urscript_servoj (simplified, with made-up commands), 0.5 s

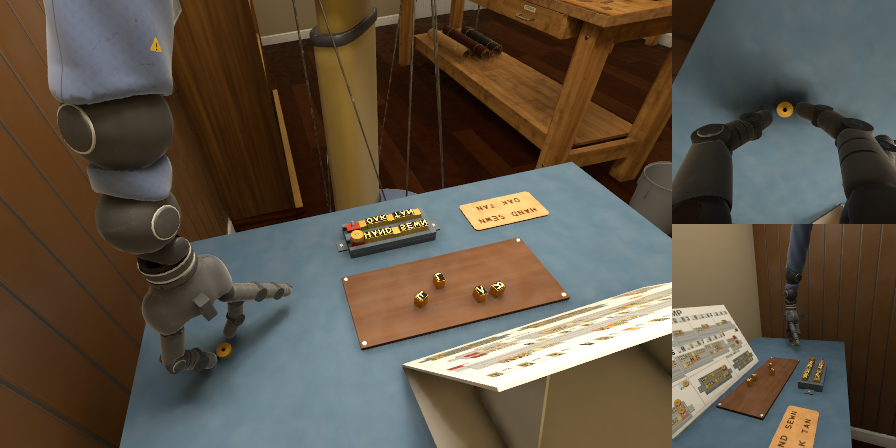R joints -3 103 -92 83 6 20 19, 40 -1007 39, 0 1 -100, 30 95 1, 78, tips 0 -26 177, 15 24 178, -15 125 156. Torso joints 884. Base. Camera 353 -1179 528, -34 65 -68, 92 38 -10
servoj([-0.0562, 1.8048, -1.6047, 1.4565, 0.0963, 0.3467, 0.3305])
rq_move(124)
set_thumb([0.000, -0.026, 0.177])
set_index([0.015, 0.024, 0.178])
set_middle([-0.015, 0.125, 0.156])
set_torso([0.884])
set_base([0.000, 0.000, 0.0000])

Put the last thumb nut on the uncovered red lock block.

servoj([-0.0561, 1.7822, -1.6035, 1.4385, 0.0950, 0.3398, 0.3307])
set_thumb([0.000, -0.026, 0.176])
set_middle([-0.015, 0.127, 0.155])
set_base([0.000, 0.000, -0.0004])
